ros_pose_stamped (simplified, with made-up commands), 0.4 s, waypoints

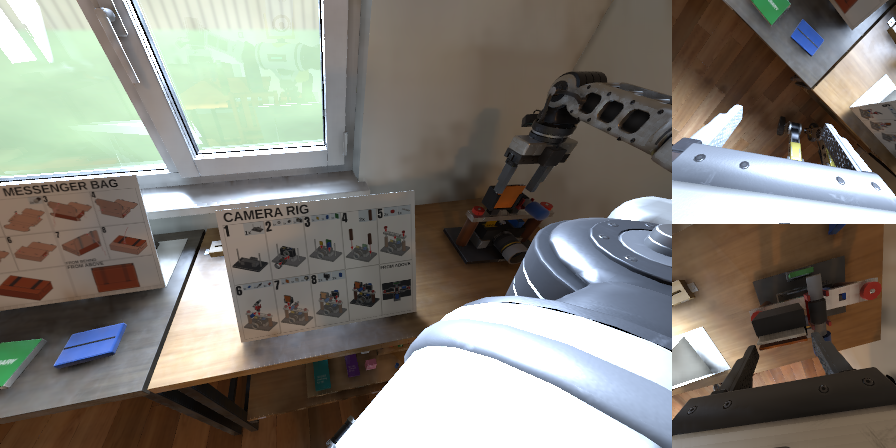R 183 -706 239, 0 0 -100, -58 -82 0, 74. L 391 281 337, 15 0 -99, 0 -100 0, 110. Base. Head -40 41. Camera 104 -54 537, 58 -48 -66, -64 -76 0
right_pose: {position: {x: 0.1828, y: -0.7060, z: 0.2394}, orientation: {x: -0.953, y: 0.303, z: 0.001, w: 0.001}}
right_gripper: {position: 0.0741}
left_pose: {position: {x: 0.3910, y: 0.2812, z: 0.3368}, orientation: {x: 0.997, y: -0.001, z: 0.074, w: 0.002}}
left_gripper: {position: 0.1100}
base: {forward: 0.0000, left: 0.0000, turn_left: 0.000}
head: {pan: -0.700, tilt: 0.720}

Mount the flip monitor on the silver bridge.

right_pose: {position: {x: 0.1836, y: -0.7049, z: 0.2523}, orientation: {x: -0.953, y: 0.304, z: 0.001, w: 0.001}}
left_pose: {position: {x: 0.3913, y: 0.2809, z: 0.3369}, orientation: {x: 0.997, y: -0.001, z: 0.074, w: 0.002}}
